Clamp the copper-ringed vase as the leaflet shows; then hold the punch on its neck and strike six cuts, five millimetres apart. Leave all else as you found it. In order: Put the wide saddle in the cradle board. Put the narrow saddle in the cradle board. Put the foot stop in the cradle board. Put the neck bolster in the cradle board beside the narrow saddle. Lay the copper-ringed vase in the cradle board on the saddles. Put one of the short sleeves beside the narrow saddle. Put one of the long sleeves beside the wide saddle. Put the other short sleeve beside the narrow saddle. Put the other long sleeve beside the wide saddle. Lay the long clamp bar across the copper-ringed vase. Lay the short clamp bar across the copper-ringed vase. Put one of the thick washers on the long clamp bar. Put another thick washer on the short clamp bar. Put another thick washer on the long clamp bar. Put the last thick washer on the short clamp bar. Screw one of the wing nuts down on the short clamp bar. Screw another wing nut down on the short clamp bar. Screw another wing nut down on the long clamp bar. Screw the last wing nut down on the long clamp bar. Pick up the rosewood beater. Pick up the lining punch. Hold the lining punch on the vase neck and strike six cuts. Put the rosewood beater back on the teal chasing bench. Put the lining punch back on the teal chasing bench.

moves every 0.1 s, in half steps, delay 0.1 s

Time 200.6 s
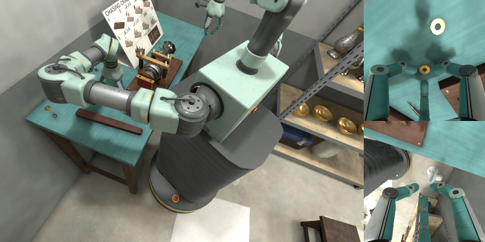C556 R558621480500600500553500585027t500478647i518511647m482510647e628568479 L446676408500600500534500594034t500525633i522488632m478487633e433602340

L501508498
hold
hold
Lt500495500i496502500m504502500
hold
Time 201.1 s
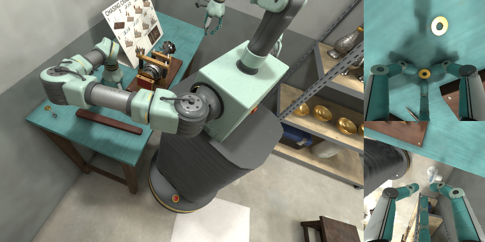C556 R558621480500600500553500585027t500478647i518511647m482510647e628567479 L446679408500600500534500594034t500525632i522488632m478487632e433603340

Li496502500m504502500
Lt500497500i496502500m504502500
Lt500497500i496502500m504502500
Lt500497500i496502500m504502500
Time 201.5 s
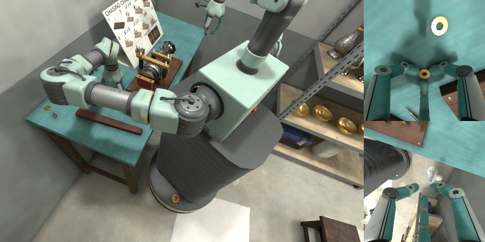C556 R558621480500600500553500585027t500478647i518511647m482510647e628567479 L446679408500600500534500594024t500519632i517490632m483490632e433603340

Lt500499500i499501500m504503500
Lt500500499i498501499m502501499
Lt500498498i496503497m504502497
Lm503502497
hold
Li496502498
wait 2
L501494498i497502498
L501490498
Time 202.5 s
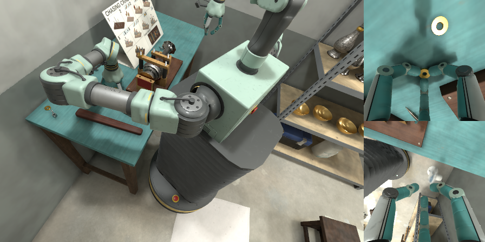C556 R558621480500600500553500585027t500478647i518511647m482510647e628567479 L446679408500600500534500594019t500518632i515492632m485491632e433603340

L501486498
L501482498
L501470498
L500454500
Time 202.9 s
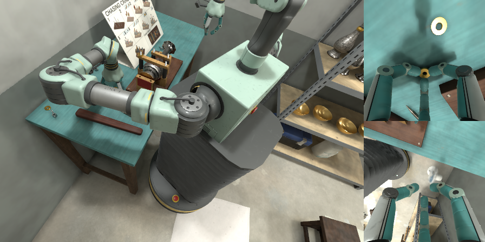C556 R558621480500600500553500585027t500478647i518511647m482510647e628567479 L446677408500600500534500594019t500518632i515492632m485491632e433602340

L492430506
L486410515500502500500
L478394529500506500500
L480390544500508500500
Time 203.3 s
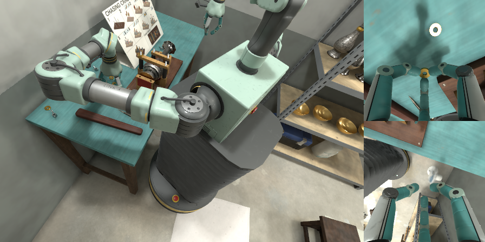C556 R558621480500600500553500585027t500478647i518511647m482510647e628567479 L445668409500600500535500594019t500518632i515492632m485491632e433596340

L495398563500508500500
L520412578500508500500
L544428589500508500500
L559440595500508500500
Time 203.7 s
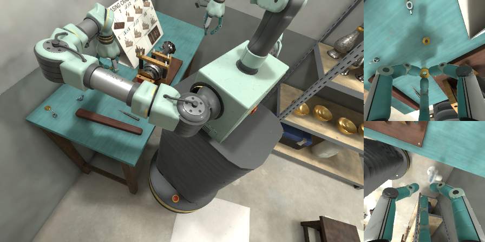C556 R558621480500600500553500585027t500478647i518511647m482510647e628567479 L444651418500600500539500592019t500518632i515492632m485491632e435586348

L570446594500508500500
L575450591500508500500
L581450584502508501500
L586450580502508501500
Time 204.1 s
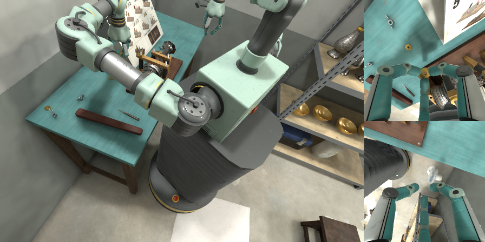C556 R558621480500600500553500585027t500478647i518511647m482510647e628567479 L454641435500600500543500590019t500518632i515492632m485491632e444580365

L592450575500508500500e570480585
L597450570500508500500
L600454565500508500500
L602464553502508501500
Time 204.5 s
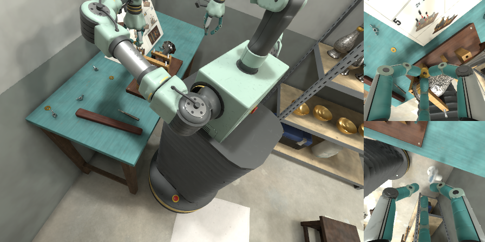C556 R558621480500600500553500585027t500478647i518511647m482510647e628567479 L469633448500600500547500588019t500518632i515492632m485491632e455575379

L594496521502508501500
L580528489500508500500
L554550471
L530550473501504498500
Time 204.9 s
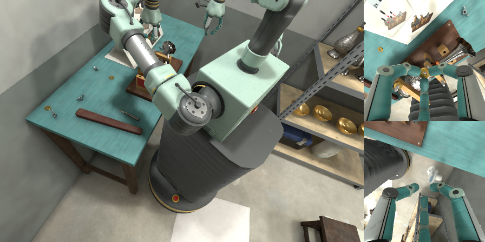C556 R558621480500600500553500585027t500478647i518511647m482510647e628567479 L486631454500600500552500586019t500518632i515492632m485491632e463574387

L512534485
hold
hold
hold
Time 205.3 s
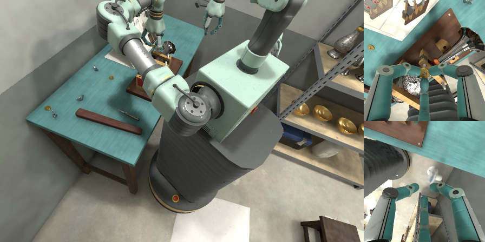C556 R558621480500600500553500585027t500478647i518511647m482510647e628567479 L489638451500600500553500585019t500518632i515492632m485491632e461578386

hold
L500504494501500498500
L500510494502500499500
L500514494
